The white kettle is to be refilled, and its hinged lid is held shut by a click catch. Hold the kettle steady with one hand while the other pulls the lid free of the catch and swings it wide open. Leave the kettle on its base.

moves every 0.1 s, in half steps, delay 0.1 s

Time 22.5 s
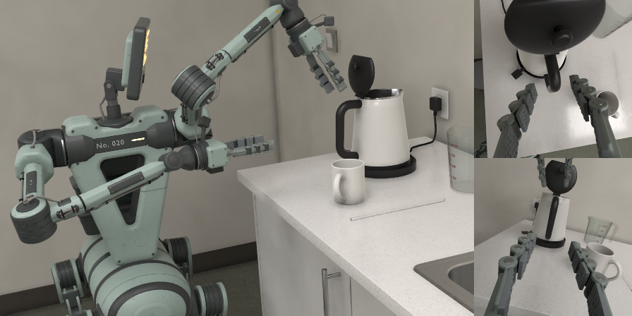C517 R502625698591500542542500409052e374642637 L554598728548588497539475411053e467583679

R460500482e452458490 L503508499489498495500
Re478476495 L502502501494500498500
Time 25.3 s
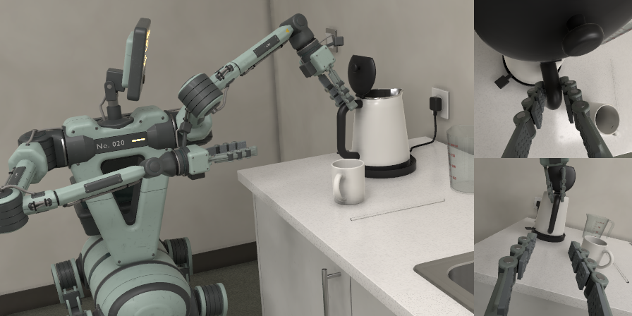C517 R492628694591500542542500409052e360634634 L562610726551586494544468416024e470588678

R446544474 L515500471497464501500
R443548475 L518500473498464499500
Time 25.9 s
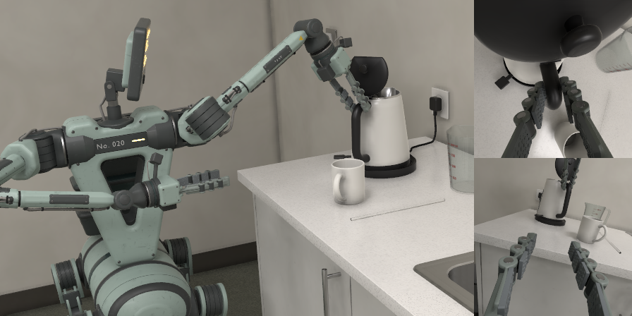C517 R473643685591500542542500409052e340623635 L569610718549586516574468441024e474600673

R470526485 L527500479498462499500
R486514492 L528500481498462499500
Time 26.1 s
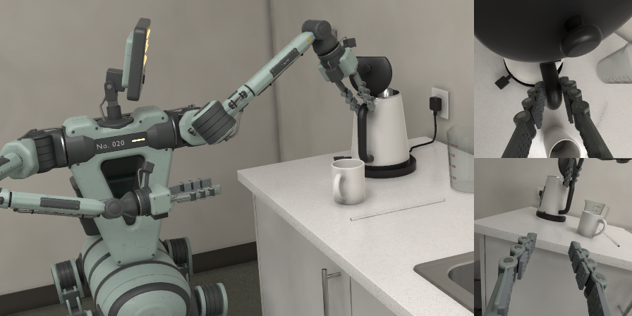C517 R469647683591500542542500409052e335621636 L572610715546586523582468452024e477603673

R496504498 L530500487498462499500
L531500489498462499500
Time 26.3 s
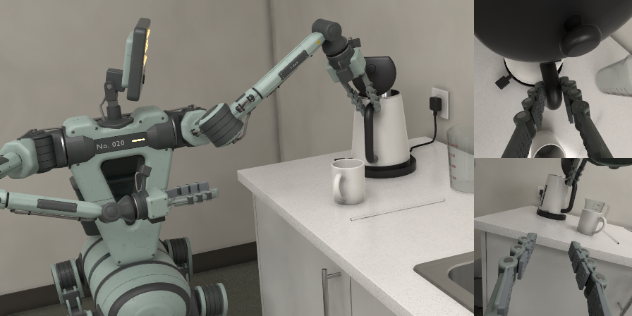C517 R468648682591500542542500409052e334620637 L575610713542586529588469464024e481605674

L530500491499462497500
L530500491497464497500
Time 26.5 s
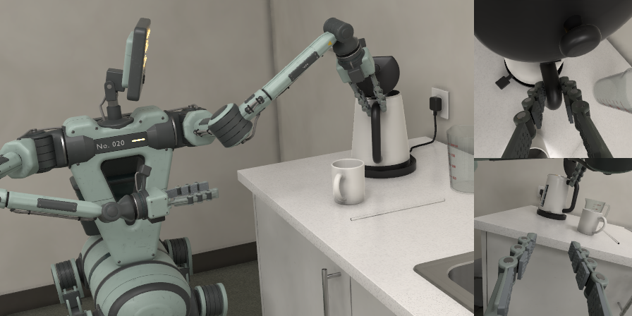C517 R468648682591500542542500409052e334620637 L579610713538586535592469478024e486606675

L531500494497464497500
L532500496499462497500
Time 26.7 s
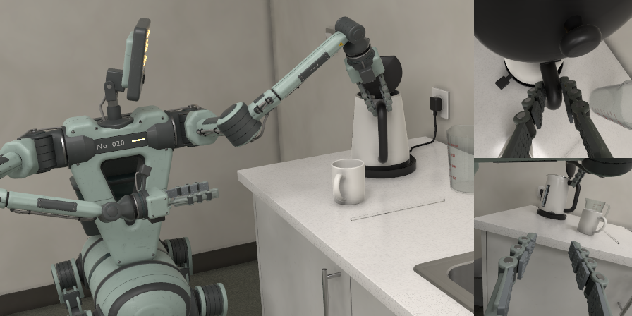C517 R468648682591500542542500409052e334620637 L582610712533586540594468491024e492606677

L533500499499462497500
L533502504499462497500e551482533
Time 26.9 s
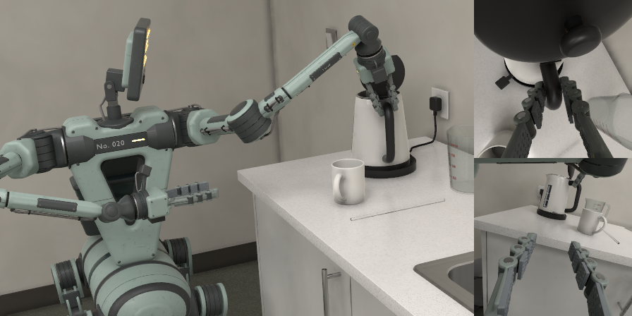C517 R468648682591500542542500409052e334620637 L586610712527586544595468504024e498606680

L531502505499464497500e541470535
L525500502499470497500e536474533
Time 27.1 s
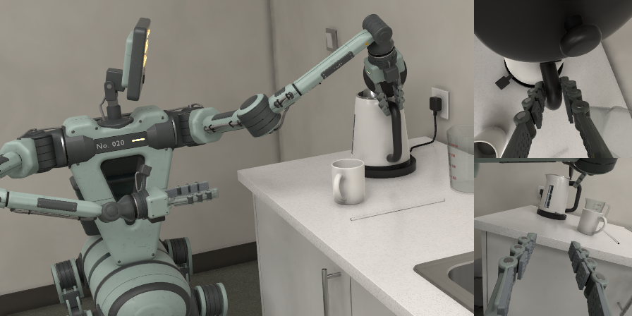C517 R468648682591500542542500409052e334620637 L589610712520586548593468518024e504604684

L519500502499480497529
L510500502499490497500
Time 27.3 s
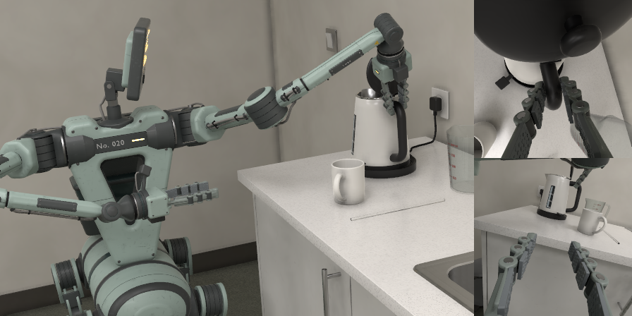C517 R468648682591500542542500409052e334620637 L592610713515585550591468527024e508600688

hold
hold
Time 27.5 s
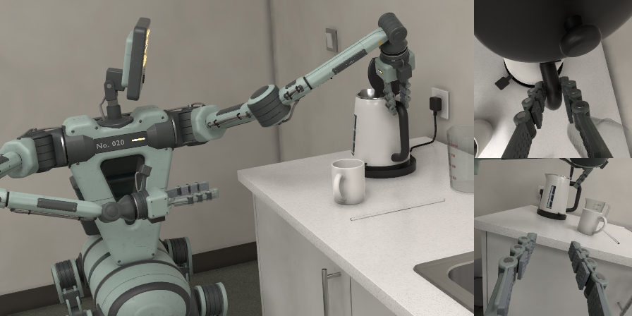C517 R468648682591500542542500409052e334620637 L593610713514586550590468529024e510600690

hold
hold
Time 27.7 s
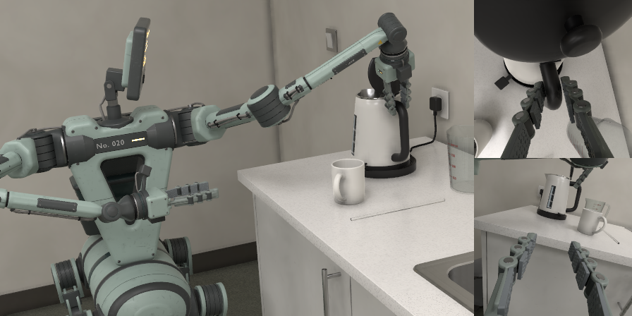C517 R468648682591500542542500409052e334620637 L593610713514586550590468529031e510600690

L500500500
hold
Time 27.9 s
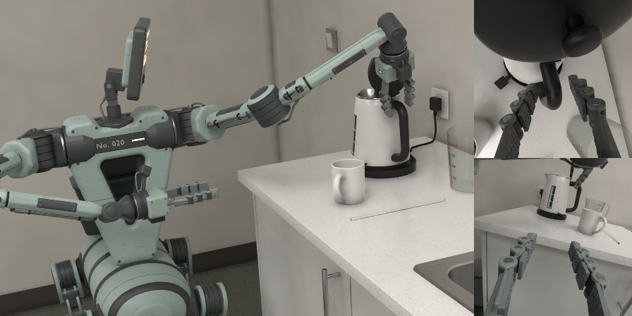C517 R468648682591500542542500409052e334620637 L593610713515586550590467530053e510600690

L500498500
L499488493e498482506
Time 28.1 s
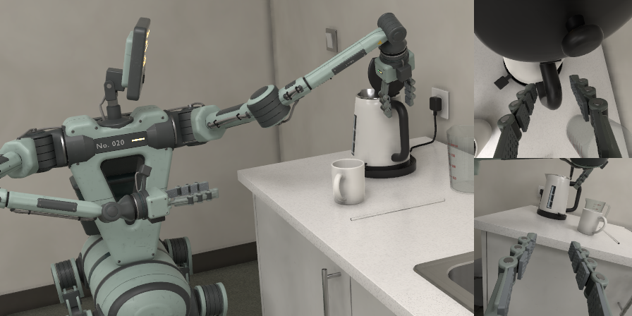C517 R468648682591500542542500409052e334620637 L593610713515586550590467530053e510600690

L497476486e495466511
L493458475
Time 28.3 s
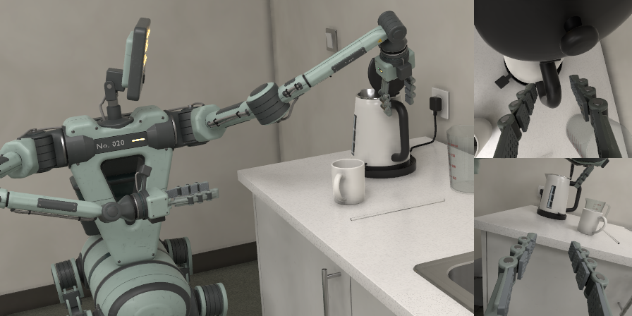C517 R468648682591500542542500409052e334620637 L593609712515586550590467530053e510598690

L488444468
L477436468
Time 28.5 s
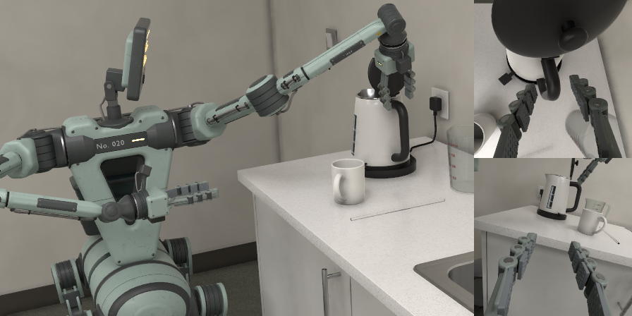C517 R468648682591500542542500409052e334620637 L592603709515585550590467530053e510594692

L468434469e490438528
L461438474e474430526
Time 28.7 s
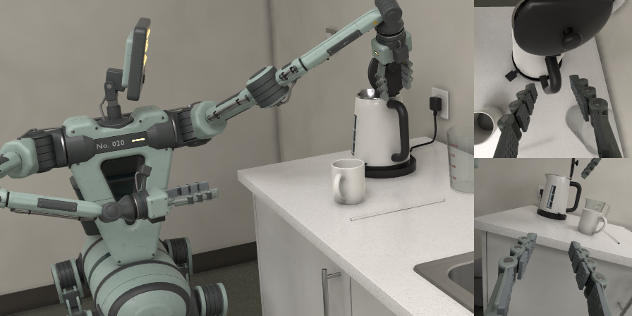C517 R468648682591500542542500409052e334620637 L589596705514585550590467530053e510589695

L456446481498500499500e464438517
L472470490e474464509
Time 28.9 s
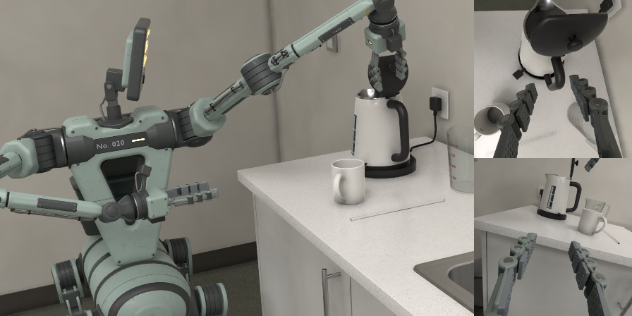C517 R468648682591500542542500409052e334620637 L584589702515586550590467530053e508581698

L491492496e492488503
Le500498500
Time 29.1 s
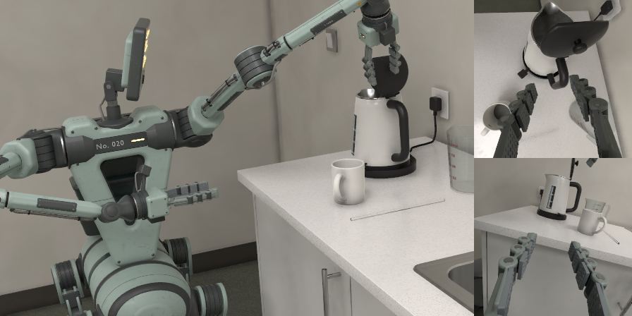C517 R468648682591500542542500409052e334620637 L581586702515586549590467530053e504577699

hold
L496500498
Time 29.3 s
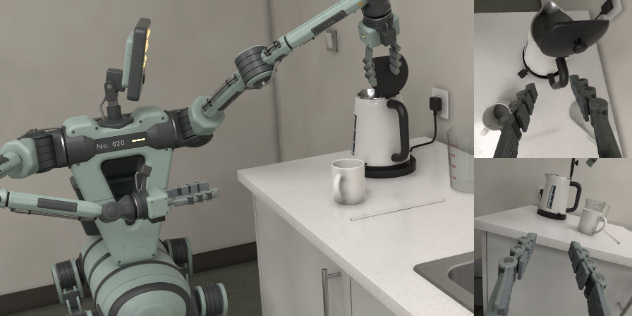C517 R468648682591500542542500409052e334620637 L582587702515586549590467530053e504576699

L480500491
L460500482
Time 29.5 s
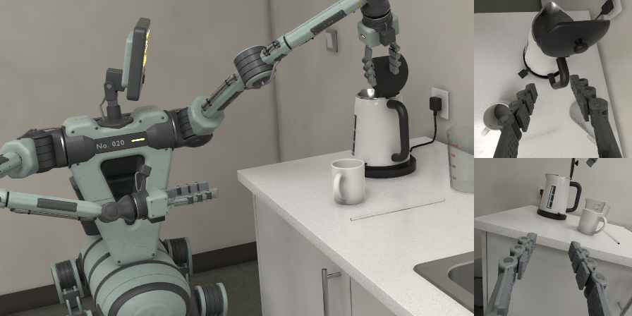C517 R468648682591500542542500409052e334620637 L581587701515586549590467530053e504576699

R498500499 L441500475
L432500471
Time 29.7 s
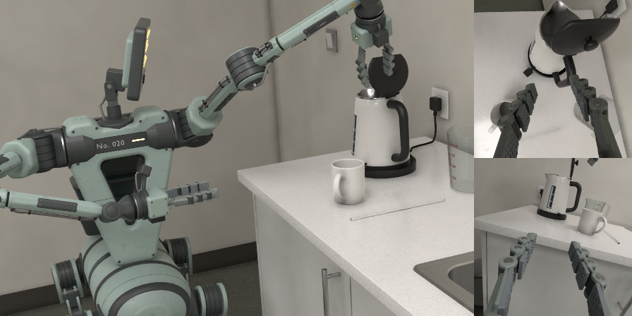C517 R468648682591500542542500409052e334620637 L575587699515586549590467530053e499576695

L430498470
L432498471
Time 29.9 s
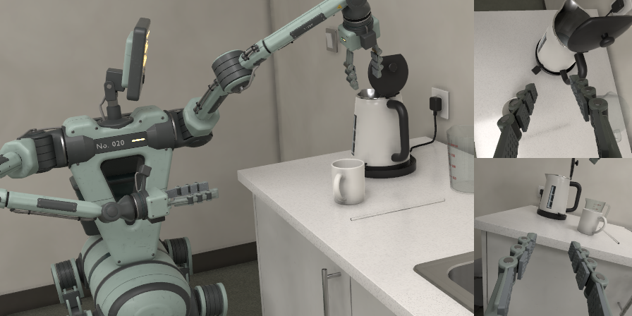C517 R468648682591500542542500409052e334620637 L568587695515586549590467530053e491577690

L443500475
L460500482e465498489
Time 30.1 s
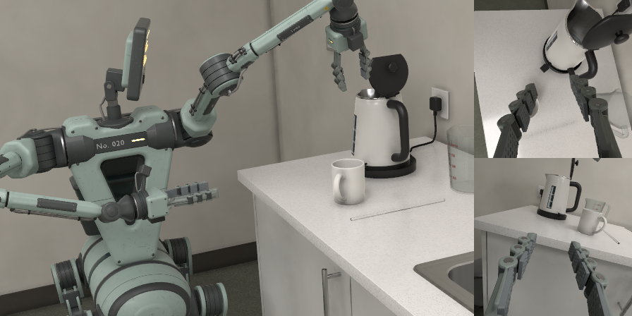C517 R468648682591500542542500409052e334620637 L560587692515586549590467530053e483578687

L480500491
hold
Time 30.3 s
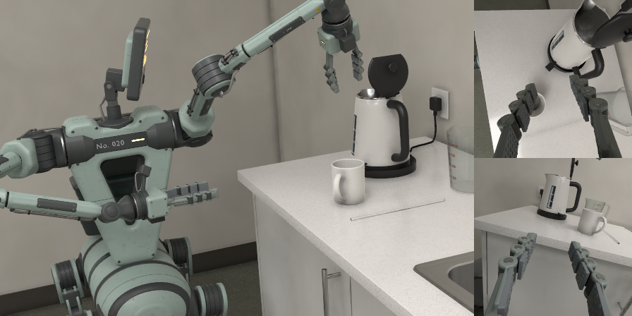C517 R468648682591500542542500409052e334620637 L557587691515586549590467530053e479578685

hold
hold
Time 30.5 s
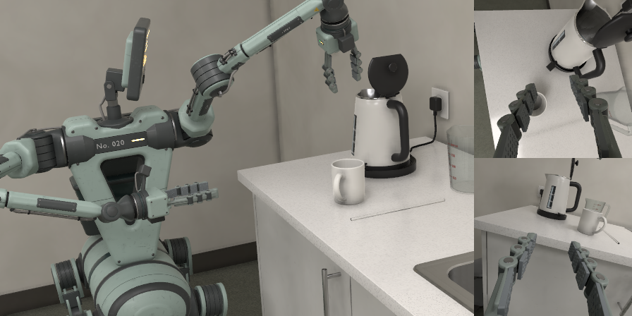C517 R468648682591500542542500409052e334620637 L556587690515586549590467530053e478577685

L500500500
hold
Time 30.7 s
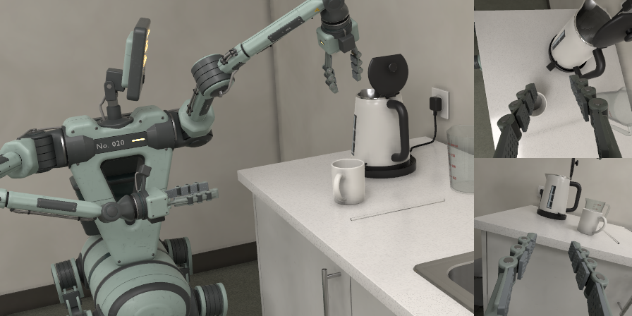C517 R468648682591500542542500409052e334620637 L556587690515586549590467530053e478577685

hold
hold
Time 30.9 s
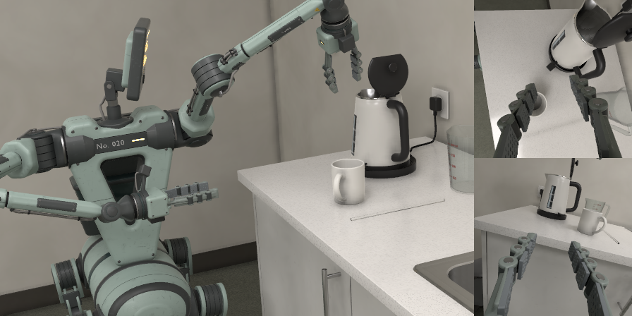C517 R468648682591500542542500409052e334620637 L556587690515586549590467530053e478577685

hold
hold
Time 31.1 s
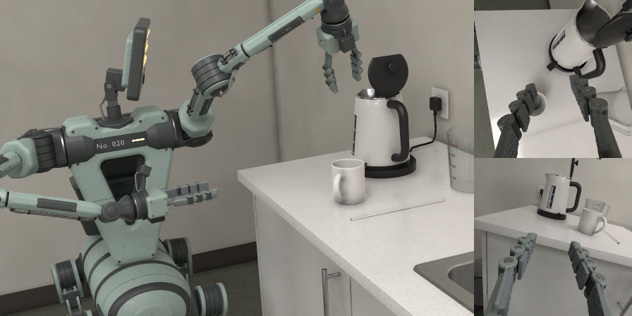C517 R468648682591500542542500409052e334620637 L556587690515586549590467530053e478577685

hold
hold
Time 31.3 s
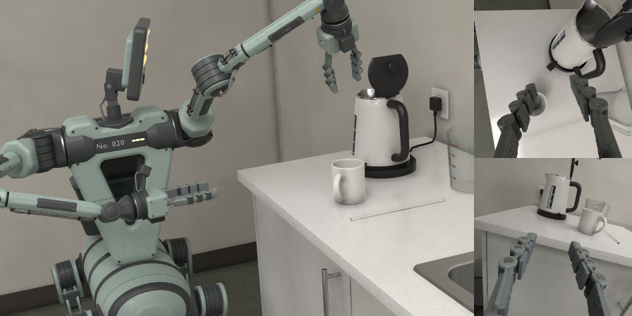C517 R468648682591500542542500409052e334620637 L556587690515586549590467530053e478577685

done
